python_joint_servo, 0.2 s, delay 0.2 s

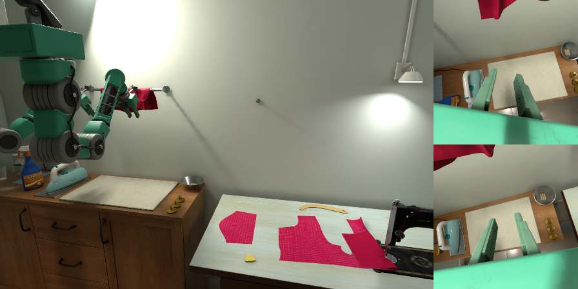R joints -8 -10 71 75 129 129 139, 550 -176 1246, 57 0 -82, 0 -100 0, 35. L joints -17 -6 69 73 131 124 126, 557 85 1247, 59 -9 -80, -38 -91 -18, 35. Torso joints 415. Base. Camera -673 -912 1448, 94 22 -25, 23 -97 -1
right.servo_j([-0.144, -0.166, 1.247, 1.311, 2.250, 2.249, 2.434])
right.gripper.move(0.035)
left.servo_j([-0.305, -0.101, 1.205, 1.267, 2.292, 2.160, 2.199])
left.gripper.move(0.035)
torso.move(0.415)
base.move(0.000, 0.000, 0.000)

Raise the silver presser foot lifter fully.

right.servo_j([-0.124, -0.362, 1.332, 1.358, 2.171, 2.408, 2.322])
left.servo_j([-0.247, -0.261, 1.268, 1.313, 2.302, 2.329, 1.790])
